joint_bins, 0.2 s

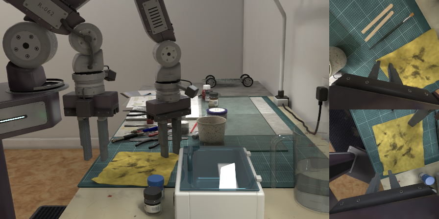R joints -70 53 77 -1 51 -58, 231 235 61, 0 -1 -100, 78 63 0, 28. L joints 57 41 122 3 17 -66, 245 447 12, 0 0 -100, -11 -99 0, 28. Torso joints 566. Camera 891 -99 345, -75 62 -25, 64 76 -4

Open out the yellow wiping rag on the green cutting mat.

128 127 130 128 127 128 65 132 121 129 128 135 129 65 128
